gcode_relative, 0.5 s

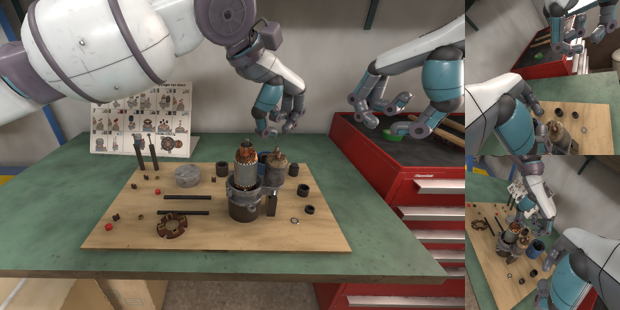R 571 -239 297, 0 0 -100, 84 54 0, 7, tips 24 39 134, 26 78 136, 9 54 93. L 658 -87 247, -2 -3 -100, -61 79 -1, 7, tips 24 -39 134, 26 -78 135, 9 -54 92. Base. Camera 257 2 437, 86 2 -52, 2 -100 0

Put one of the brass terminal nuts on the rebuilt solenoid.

T2 G91 G1 X-5.7 Y77.6 Z12.2 A0.4 B-0.2 C8.7 S6.9
